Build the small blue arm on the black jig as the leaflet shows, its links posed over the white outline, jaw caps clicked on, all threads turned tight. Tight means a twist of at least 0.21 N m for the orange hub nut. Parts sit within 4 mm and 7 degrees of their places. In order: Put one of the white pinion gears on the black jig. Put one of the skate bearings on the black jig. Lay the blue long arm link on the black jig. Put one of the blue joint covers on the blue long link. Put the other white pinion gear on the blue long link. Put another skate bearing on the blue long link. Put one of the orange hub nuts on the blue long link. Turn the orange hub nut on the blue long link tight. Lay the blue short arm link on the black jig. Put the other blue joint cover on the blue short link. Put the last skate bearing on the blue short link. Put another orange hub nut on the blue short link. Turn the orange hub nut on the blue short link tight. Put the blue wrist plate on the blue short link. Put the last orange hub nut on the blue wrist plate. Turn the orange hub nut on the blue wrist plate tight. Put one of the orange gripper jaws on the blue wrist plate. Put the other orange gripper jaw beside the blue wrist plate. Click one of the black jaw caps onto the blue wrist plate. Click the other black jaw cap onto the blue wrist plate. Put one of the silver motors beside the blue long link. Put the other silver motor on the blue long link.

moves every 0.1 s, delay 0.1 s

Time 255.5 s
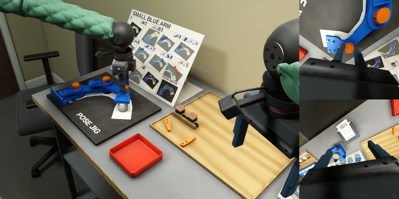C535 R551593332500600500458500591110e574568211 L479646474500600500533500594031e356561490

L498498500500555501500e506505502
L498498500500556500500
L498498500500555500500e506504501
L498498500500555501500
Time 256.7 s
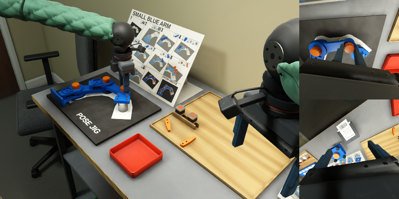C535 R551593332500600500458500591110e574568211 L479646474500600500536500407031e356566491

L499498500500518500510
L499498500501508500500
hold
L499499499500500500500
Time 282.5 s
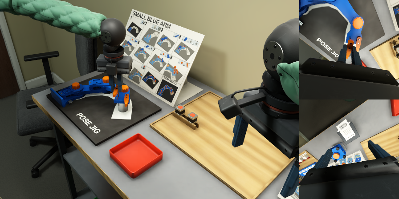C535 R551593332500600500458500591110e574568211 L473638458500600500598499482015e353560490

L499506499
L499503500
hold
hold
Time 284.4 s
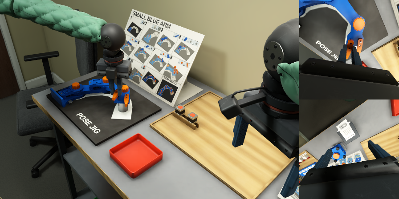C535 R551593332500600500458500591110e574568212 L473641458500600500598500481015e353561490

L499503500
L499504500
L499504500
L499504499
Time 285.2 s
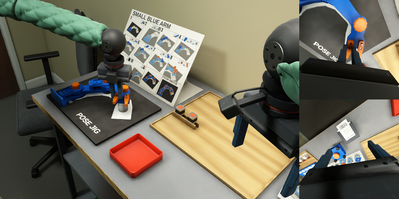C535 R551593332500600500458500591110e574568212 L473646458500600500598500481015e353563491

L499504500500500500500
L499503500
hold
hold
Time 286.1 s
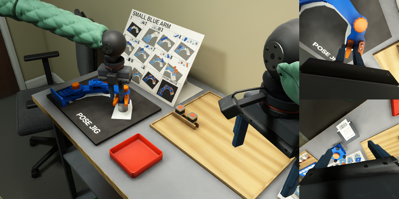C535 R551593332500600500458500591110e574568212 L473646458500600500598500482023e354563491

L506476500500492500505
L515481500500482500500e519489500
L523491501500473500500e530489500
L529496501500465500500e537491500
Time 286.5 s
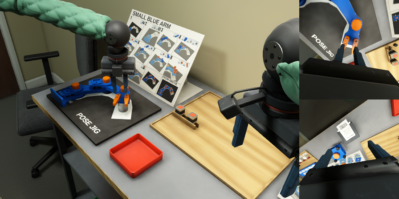C535 R551593332500600500458500591110e574568211 L478638458500600500600500502028e357559490

L533498501500461500500e539493500
L535498501500459500500e542493499
L534499501500459500500e541494498
L533498501501459499500e540495497
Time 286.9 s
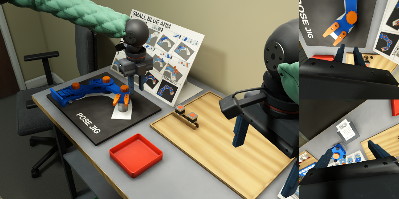C535 R552593332500600500458500591110e574568212 L493638459499600499582501558028e372555490

L533499501501459499500e539496496
L534499501500458499500e540497495
L534499501500458500500e541495493
L534498502500458500500e541496492
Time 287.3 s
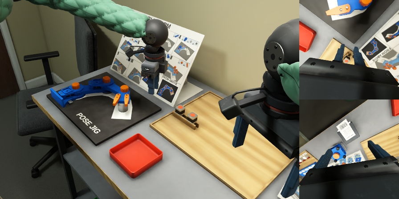C535 R551593332500600500458500591110e574568211 L509638459500600500532500595028e387552488

L534498502500458499500e540497491
L534500501500459499500e539499491
L531502501500461499500e539500490
L528510501500465500500e537505491
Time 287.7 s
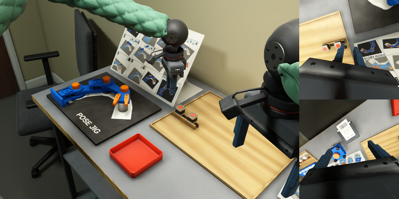C535 R552593332500600500458500591110e574568212 L524638460500600500470500595028e402548484

L523518501500471500500e533509492
L517525501500478499500
L510527501501486499500
L504525501501493499500
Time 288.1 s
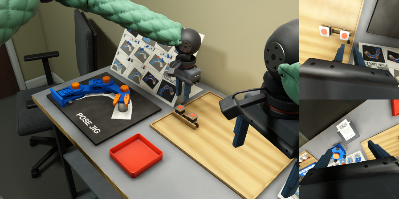C535 R552593332500600500458500591110e574568212 L534648460500600500435500576028e414550481

L501518499500498499500
L499511499
L499505499500500500500
L499500500
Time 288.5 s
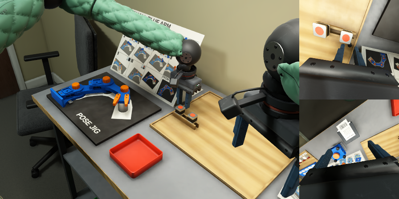C535 R551593332500600500458500591110e574568212 L535655460500600500432500573028e417555481

hold
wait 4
L498498500
hold
hold
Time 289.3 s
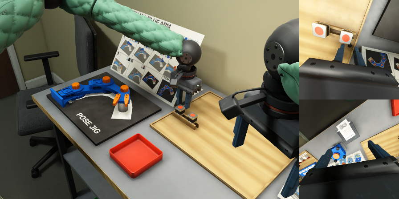C535 R551593332500600500458500591110e574568212 L535656460500600500432500573028e417555481

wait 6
L498502501
L497506501e507506499
L497509501e508507499
L498509501
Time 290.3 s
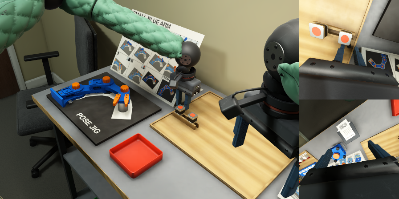C535 R551593332500600500458500591110e574568212 L535657461500600500432500573028e418556481

L498508500
L499506500
hold
hold
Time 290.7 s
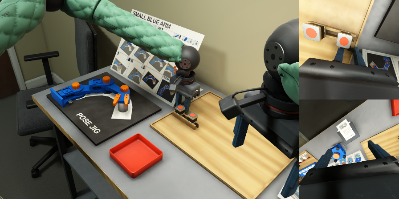C535 R551593332500600500458500591110e574568212 L535661461500600500432500573028e418557481

L498498500500500500472
hold
hold
hold
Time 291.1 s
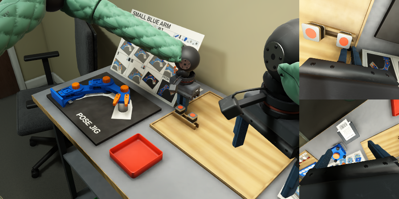C535 R551593332500600500458500591110e574568212 L534661461500600500432500573013e418558482

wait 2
L499496500
L499491500
L498480500
L496470500e497489498
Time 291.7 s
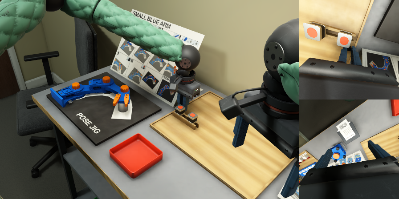C535 R551593332500600500458500591110e574568212 L535660461500600500432500573013e418557481

L490462500500501500500e492483498
L481458500500503500500
L466460501500504500500
L453467501500505500500e458488508
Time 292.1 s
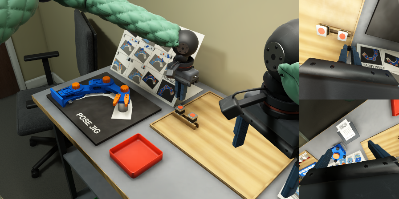C535 R552593332500600500458500591110e574568212 L530645461500600500433500575013e411549482

L443476502500506500500e452491508
L439486502499506501500e449496508
L439494501499507501500
L444499501500507501500
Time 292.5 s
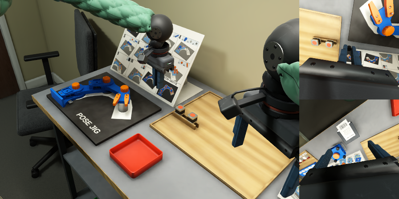C535 R551593332500600500458500591110e574568212 L507634462501600500440500580013e387544485

L451501501500505501500
L460501501500504501500e468506502
L473504500500503500500e481505501
L483508500500502500500
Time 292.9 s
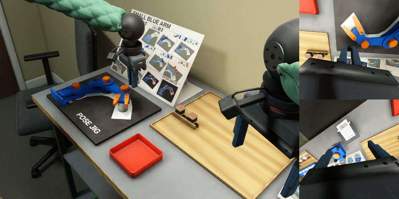C535 R551593332500600500458500591110e574568211 L488634462500600500446500584013e366546487

L490511500
L496510500
L498507500
L499502500
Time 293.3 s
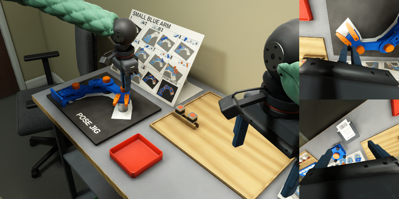C535 R551593332500600500458500591110e574568212 L482638462500600500449500586013e362548488

hold
L499499499
hold
hold
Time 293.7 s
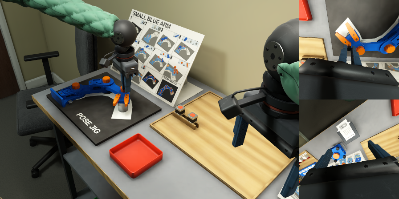C535 R551593332500600500458500591110e574568212 L482640462500600500448500586013e363549488

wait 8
L498500500
L498501500499500500500
L498503500
L498504500
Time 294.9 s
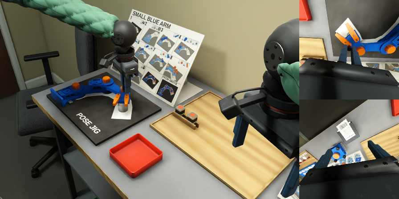C535 R551593332500600500458500591110e574568212 L482640462500600500448500586013e363549488

L498504500
L499504500
L499504500
L499504500
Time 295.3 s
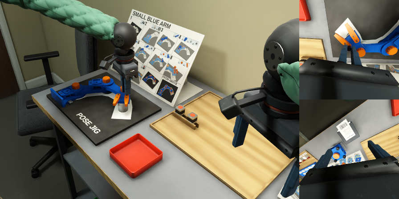C535 R551593332500600500458500591110e574568212 L482642462500600499448501586013e363550488

L499503500
L499504500
L499506500e508501501
L499507500
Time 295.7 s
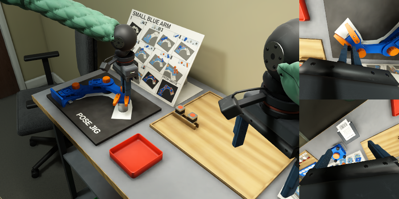C535 R551593332500600500458500591110e574568212 L482644462500600500448500586013e363551489

L499499500
hold
hold
hold
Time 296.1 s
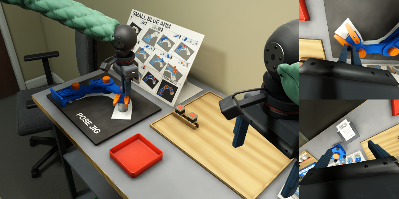C535 R552593332500600500458500591110e574568212 L482644462500600499448501586013e364550489

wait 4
L498498500
hold
L498497500
hold
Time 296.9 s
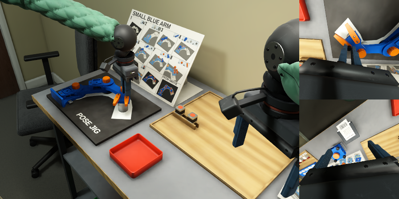C535 R552593332500600500458500591110e574568211 L482644462500600499448501586013e363550489

hold
L499498500500500500510
L499499500500500500508
L498497500
L499493500
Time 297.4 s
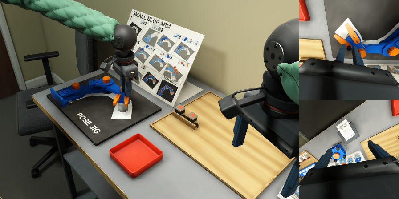C535 R551593332500600500458500591110e574568211 L482644462500600499448501586023e363550489

L501487500
L505485498500500500507
L516489495500499500500
L529494492
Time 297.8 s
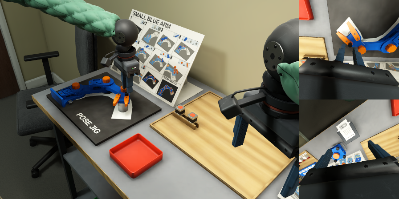C535 R551593332500600500458500591110e574568211 L484639462500600499448501586028e364549488

L543497490500498500500e553493497
L553499487500497500500e564493494
L556499485501497500500e565498492
L558498485e565502490
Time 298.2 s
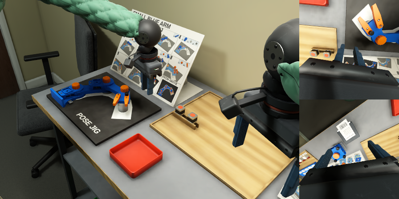C535 R552593332500600500458500591110e574568212 L504638457499600499445500584028e383545487

L558497485500498499500e564503487
L557498486500497499500e562505485
L558499485500497499500e563508482
L559498485500497499500e561510480
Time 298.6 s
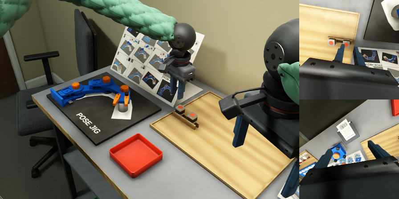C535 R551593332500600500458500591110e574568212 L530638450499600500442500582028e409545481

L558499486500497499500e560512477
L558498486500498499500e560513474
L557498486501498499500e558516472
L558498486501497499500e559518468
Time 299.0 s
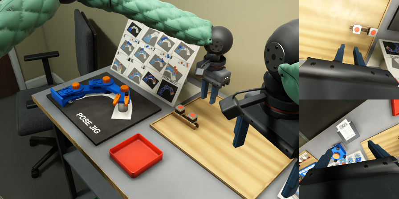C535 R552593332500600500458500591110e574568212 L557638444499600499439500579028e434548471

L559498486500497499500e560521464
L558498486500498499500e557523461
L557498486501498499500e556525457
L558499486501497499500e558528450
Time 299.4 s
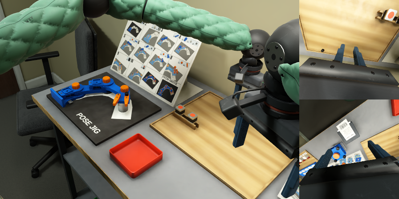C535 R552593332500600500458500591110e574568212 L583638437499600499436500577028e457554457

L556501487501497499500e556534446
L552506488501498499500e555540441
L543514490500498499500e548542441
L534521492500498499500
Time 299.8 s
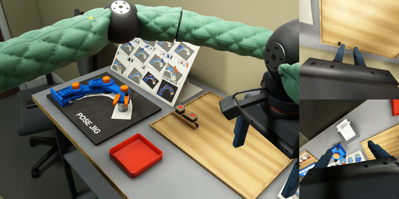C535 R552593331500600500458500591110e574568212 L605640432499600500433500575028e479565436

L522525496
L512526497
L503522500
L498516501
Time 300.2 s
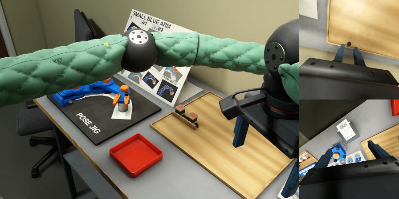C535 R552593332500600500458500591110e574567213 L618652429499600499432500573028e491579420

L497508501
L497503500
hold
L496499500
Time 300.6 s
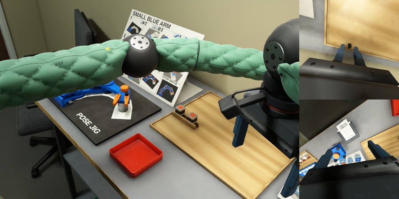C535 R551593332500600500458500591110e574567212 L618656429500600499432500573028e491582419

hold
hold
hold
hold
L496502500
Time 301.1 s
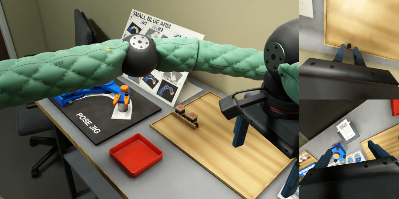C535 R551593332500600500458500591110e574567212 L618656429500600500432500573028e491582419

L495507500501499499500
L495510500
L496510500
L497508500
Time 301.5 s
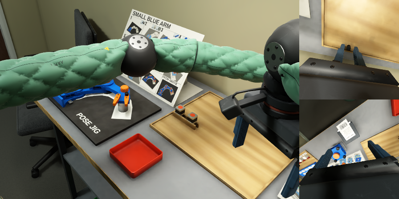C535 R551593332500600500458500591110e574568212 L617659429500600500431500573028e490583421

L497505500
L497501500
hold
L497498500500500500472
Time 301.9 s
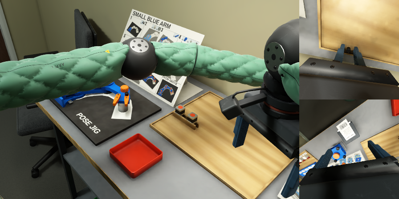C535 R552593332500600500458500591110e574568212 L617662429500600500431500573028e491585421

hold
hold
hold
hold
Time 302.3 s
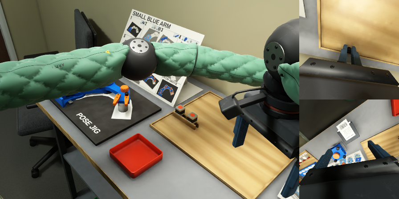C535 R551593332500600500458500591110e574568212 L617662429500600500431500573013e491585420

hold
L497495499
Re501503500 L495490500e508504485
L490479502
L482467504
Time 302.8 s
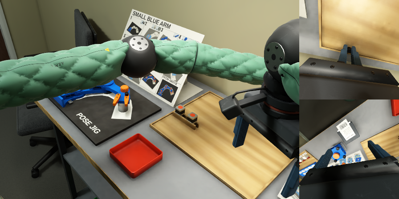C535 R552593332500600500458500591110e574568212 L617660429500600500431500573013e490583421

L468461507
L456459510e471466538
L449462512e464465539
L445467512e462472538
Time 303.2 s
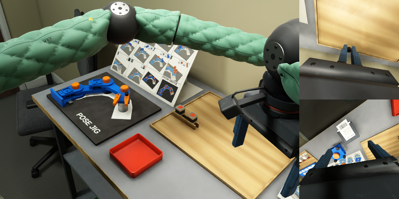C535 R551593332500600500458500591110e574567213 L605646432501600501431500573013e478566438

L440476513e458476538
L439486513e457484536
L438493514e456489534
L437497514e456491531
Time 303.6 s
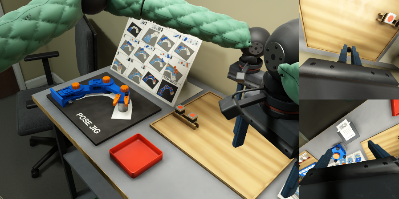C535 R551593331500600500458500591110e574568212 L577635438501600501432500573013e456551457

L436498514e455493529
L436499515e453495527
L436499514e453498525
L438499513e453498522
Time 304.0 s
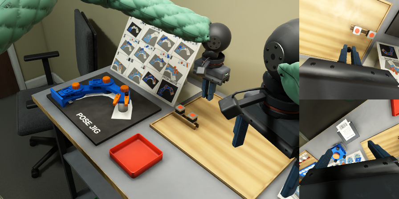C535 R551593332500600500458500591110e574568212 L550635445501600501431500573013e432545471

L437499515e451498520
L437500514e450500518
L436499514e448502516
L437499514e447503514
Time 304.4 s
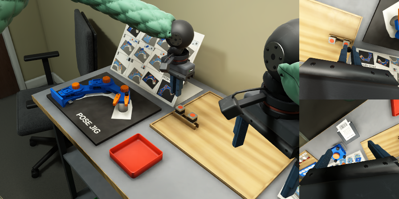C535 R551593332500600500458500591110e574568212 L523635451501600501431500573013e408542480

L436500515e446505512
L437499514e445507510
L440499513e446508507
L442500513e447511505
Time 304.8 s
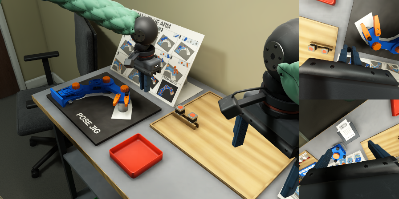C535 R551593332500600500458500591110e574568212 L496635457501600500431500573013e381542486

L451500512e454511503
L460501509e465509501
L472504507e477509501
L482508504500500501500e490507501
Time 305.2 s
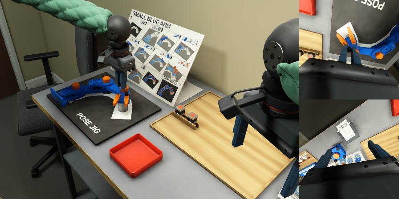C535 R551593332500600500458500591110e574568211 L476635461501600500432500573013e358546487

L491510502
L496509500
L498507499
hold
